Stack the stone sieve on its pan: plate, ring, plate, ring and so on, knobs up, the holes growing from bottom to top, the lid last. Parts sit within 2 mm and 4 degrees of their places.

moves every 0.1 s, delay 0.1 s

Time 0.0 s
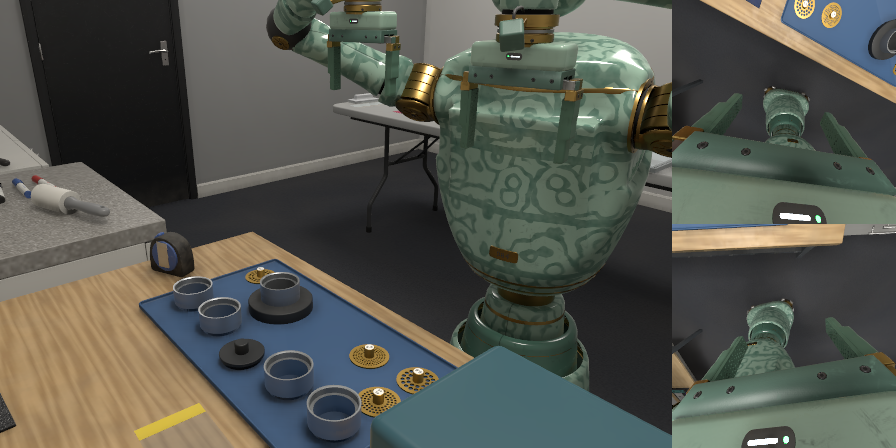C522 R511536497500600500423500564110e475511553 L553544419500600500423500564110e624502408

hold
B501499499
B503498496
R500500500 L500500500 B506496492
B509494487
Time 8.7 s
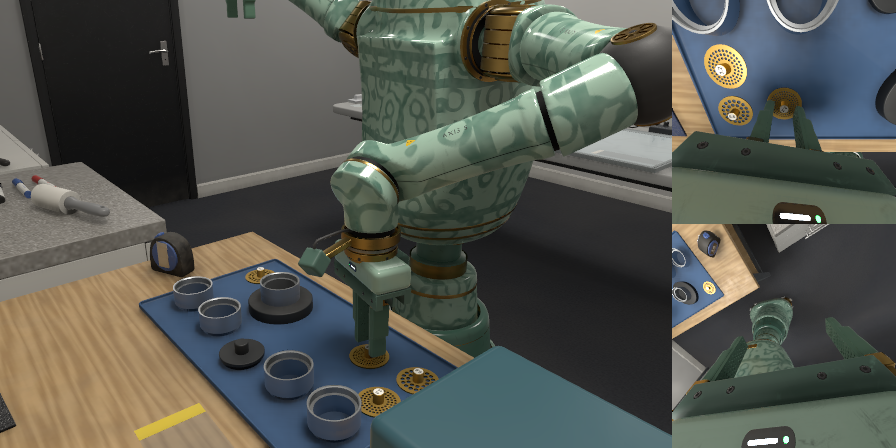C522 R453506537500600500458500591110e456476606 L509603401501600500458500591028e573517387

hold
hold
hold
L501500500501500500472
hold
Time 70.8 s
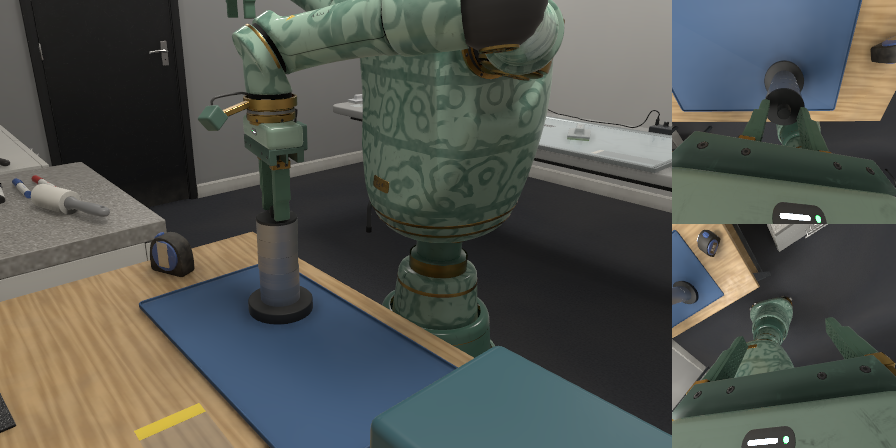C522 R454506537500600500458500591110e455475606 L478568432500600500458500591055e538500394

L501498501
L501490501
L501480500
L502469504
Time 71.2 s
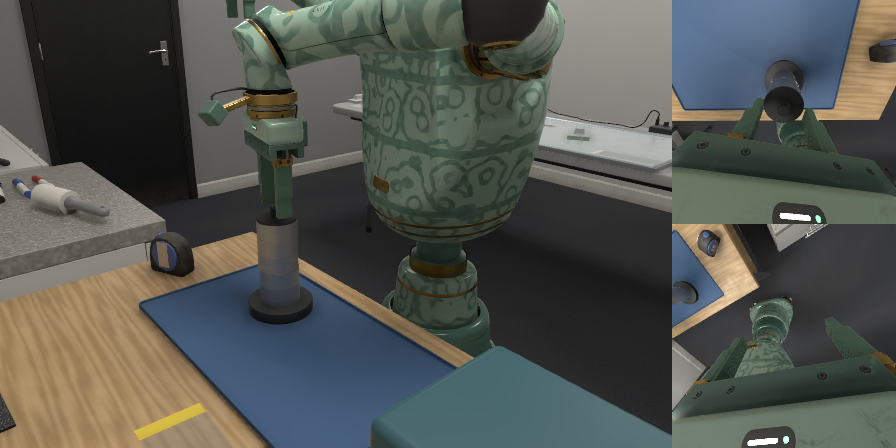C522 R453506537500600500458500591110e455475606 L478566433500600500458500591055e538499394

L504463511
L507462521
L510465530500500500500
L513472536
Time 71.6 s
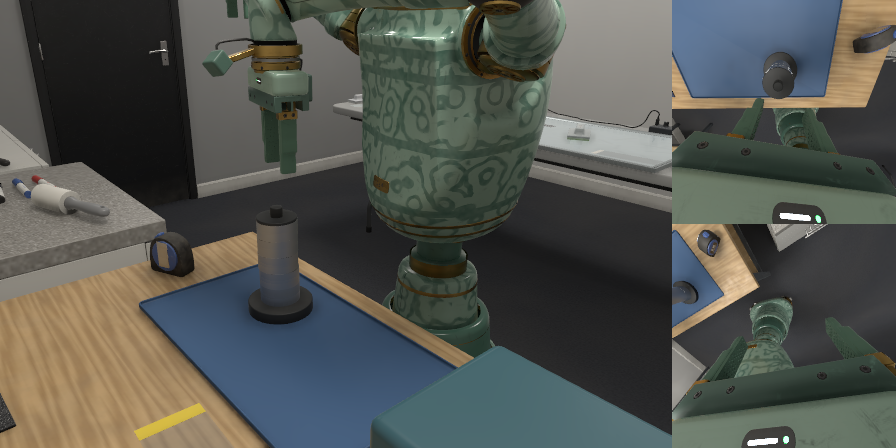C522 R454506537500600500458500591110e455475606 L480551439500600500458500591055e539491396

L514479539
L510488528
L504495512
hold
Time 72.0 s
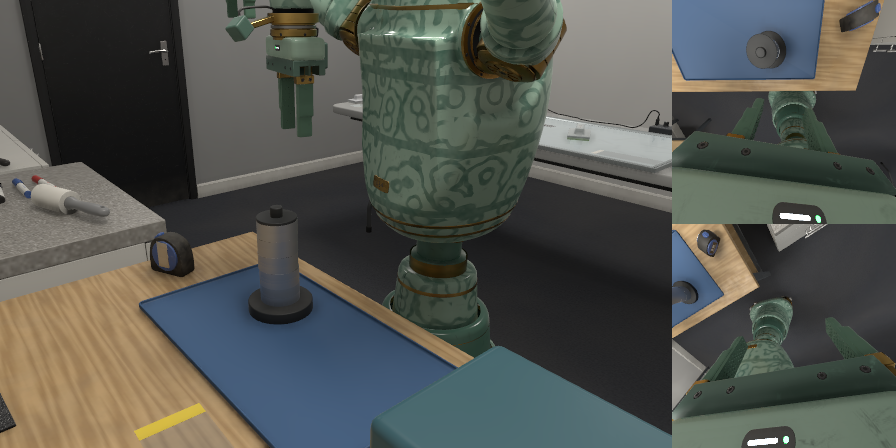C522 R454506537500600500458500591110e455475606 L485544451500600499458501591055e536482401

hold
L501500500
hold
hold
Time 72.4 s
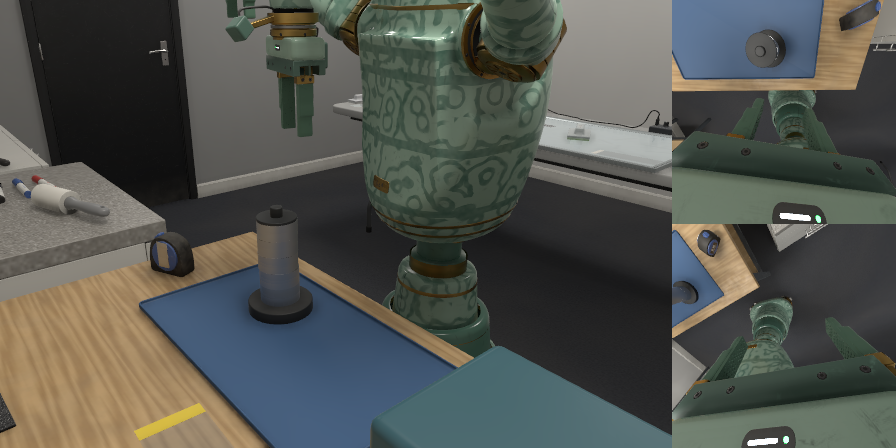C522 R454506537500600500458500591110e455475606 L485544451500600500458500591055e536482401

hold
hold
hold
hold
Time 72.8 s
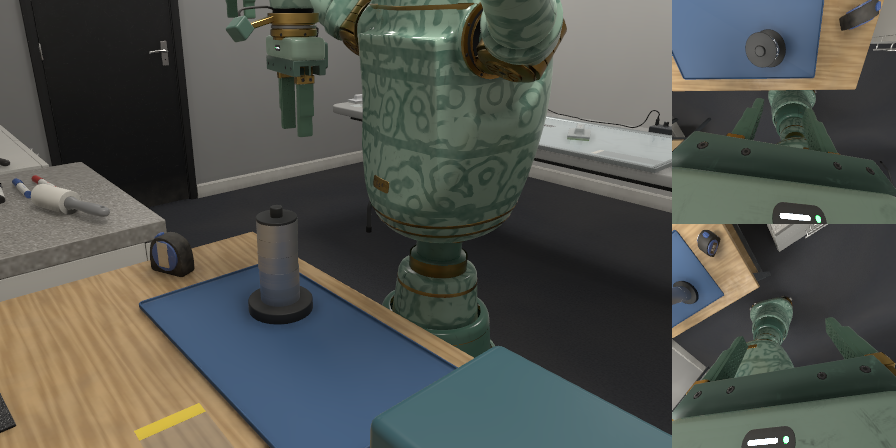C522 R454506537500600500458500591110e455475606 L485544451500600500458500591055e536482401

hold
hold
hold
hold
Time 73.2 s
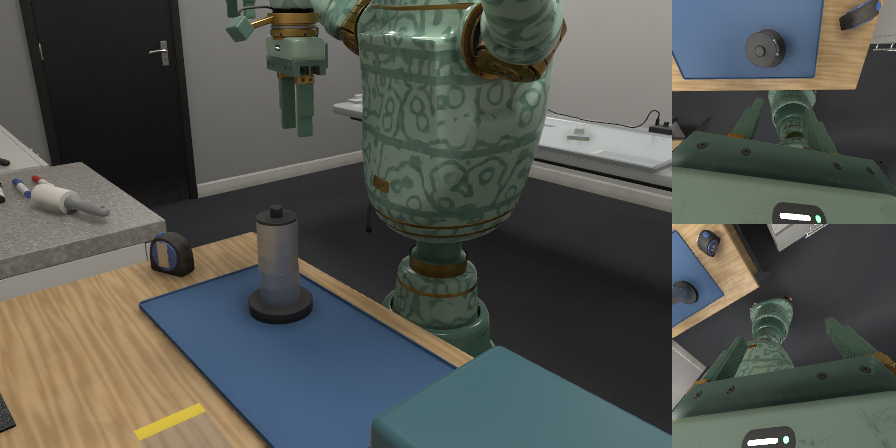C522 R454506537500600500458500591110e455475606 L485544451500600500458500591055e536482401

done
